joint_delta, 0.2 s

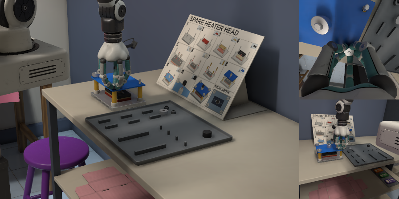R joints -18 36 118 0 26 156, 494 139 92, 1 0 -100, -75 -66 -1, 20, tips 0 -18 147, 16 -7 146, 14 12 146, -8 16 146, -17 -5 146. Torso joints 779. Base. Camera -484 -1125 645, 63 69 -36, 74 -67 1

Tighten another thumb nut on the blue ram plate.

R501499500509504557485t501524485i472515478m468482474r511467475l533505476 B500500500
